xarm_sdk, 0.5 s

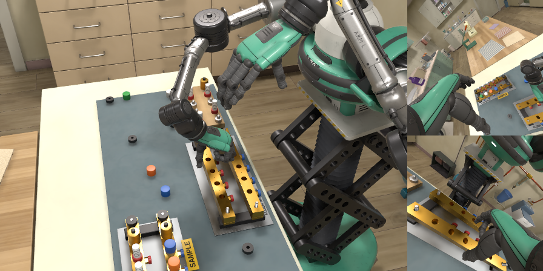R 413 55 96, 0 -1 -100, -100 10 0, 53, tips 15 3 126, 18 92 127, 5 48 98, -10 41 65, -21 38 59. L 430 273 471, 0 0 -100, -100 0 0, 96, tips 15 12 123, 21 -106 124, 4 -106 125, -13 -107 122, -28 -104 102. Base. Camera 746 889 945, -26 -72 -65, -94 34 0
right.set_servo_cartesian([413.4, 55.0, 95.6, -180.0, -0.4, -95.5])
right.set_gripper_position(466)
right.move_thumb(14.9, 2.5, 125.7)
right.move_index(18.3, 91.9, 126.7)
right.move_middle(5.0, 48.3, 98.1)
right.move_ring(-10.1, 40.8, 65.3)
right.move_little(-21.1, 38.2, 58.5)
left.set_servo_cartesian([430.3, 272.7, 471.3, 180.0, -0.2, -90.0])
left.set_gripper_position(850)
left.move_thumb(15.0, 12.0, 123.1)
left.move_index(21.1, -105.7, 124.2)
left.move_middle(4.0, -106.2, 125.3)
left.move_ring(-12.5, -106.9, 121.5)
left.move_little(-28.1, -104.4, 102.2)
base.move(0.0, 0.0, 0.0)

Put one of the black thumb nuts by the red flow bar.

right.set_servo_cartesian([413.4, 55.0, 95.7, -179.9, -0.4, -95.5])
right.set_gripper_position(850)
right.move_thumb(14.9, -12.0, 123.6)
right.move_index(23.8, 105.9, 124.0)
right.move_middle(6.4, 106.0, 124.8)
right.move_ring(-10.1, 40.3, 65.8)
right.move_little(-21.0, 38.7, 59.2)
left.set_servo_cartesian([430.2, 272.6, 471.4, 180.0, -0.2, -90.0])
base.move(0.1, 0.1, 0.0)
